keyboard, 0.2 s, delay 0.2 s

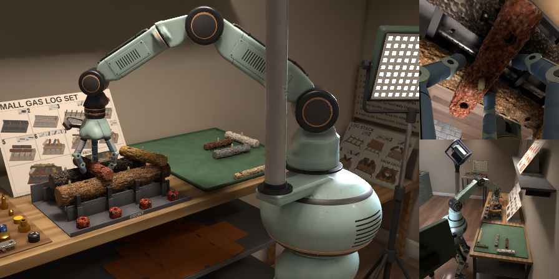R -320 522 1379, -2 100 -2, 70 3 71, 65, tips 0 -41 147, 35 20 146, -35 21 147. Base. Camera 636, 1 30 95, 100 -3 0

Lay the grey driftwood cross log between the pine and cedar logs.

> d1 r26 w1
